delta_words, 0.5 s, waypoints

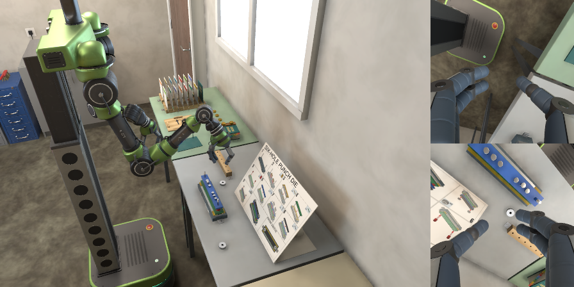R 3 908 1165, 0 100 0, -90 1 43, 38, tips 0 -28 145, 12 27 146, -12 27 146. L -363 999 1414, 0 100 0, 81 0 58, 38, tips 0 28 146, 12 -27 147, -12 -27 147. Base. Camera 1935, -1 57 82, 100 2 0

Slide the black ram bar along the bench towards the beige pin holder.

R right 0 tipaway 0 open 1t500500500i500500500m500500500 L right 0 close 1t500500500i500500500m500500500 B511608500
